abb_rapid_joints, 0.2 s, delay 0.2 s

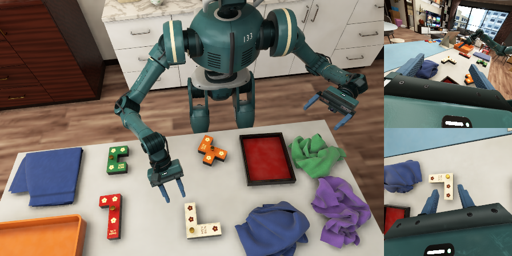R joints 45 44 -33 97 -126 76 21, 591 -263 958, 55 21 -81, 20 -97 -12, 46. L joints -11 43 28 121 -63 60 -54, 408 274 1079, 56 -83 -7, -83 -56 -2, 110. Torso joints 400. Base. Camera 905 -179 1785, -58 0 -81, 9 99 -6
T_ROB_R: MoveAbsJ [44.6,43.8,-33.0,96.5,-126.4,76.3,20.6], vmax, fine, tool0;
T_ROB_R: g_MoveTo 46.4;
T_ROB_L: MoveAbsJ [-11.4,43.3,28.2,120.9,-62.6,60.0,-53.7], vmax, fine, tool0;
T_ROB_L: g_MoveTo 110.0;
Set_torso [400.5];
Set_base [0.0,0.0,0.0];

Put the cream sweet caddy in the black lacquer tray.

T_ROB_R: MoveAbsJ [52.8,30.4,-43.6,73.1,-129.5,75.2,7.0], vmax, fine, tool0;
T_ROB_L: MoveAbsJ [-13.1,43.6,35.8,113.9,-56.9,68.7,-58.2], vmax, fine, tool0;
Set_base [-0.1,0.1,0.0];
